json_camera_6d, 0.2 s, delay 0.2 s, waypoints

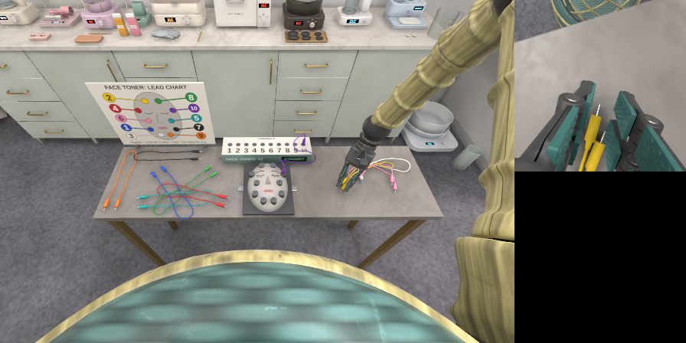R 330 43 914, -26 81 52, -79 -49 36, 22. Base. Camera 808, 0 -60 -80
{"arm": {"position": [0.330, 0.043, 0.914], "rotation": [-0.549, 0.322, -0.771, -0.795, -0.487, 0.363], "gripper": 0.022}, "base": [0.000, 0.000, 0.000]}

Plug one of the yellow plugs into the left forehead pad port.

{"arm": {"position": [0.329, 0.055, 0.931], "rotation": [-0.559, 0.315, -0.767, -0.786, -0.496, 0.369], "gripper": 0.020}, "base": [0.000, 0.000, 0.000]}
